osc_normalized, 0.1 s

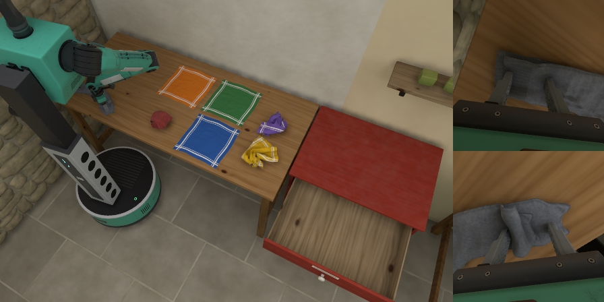R 244 9 816, -1 1 -100, -66 -76 0, 62. L 330 283 817, 0 0 -100, 23 -97 0, 51. Base. Camera -707 -1181 2385, 48 20 -85, 33 -94 -4

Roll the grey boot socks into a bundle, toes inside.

[-0.001, 0.000, -0.002, 0.009, -0.009, 0.001, -0.13, 0.003, 0.000, 0.022, 0.000, 0.000, 0.000, 0.06, 0.000, 0.000, 0.000]
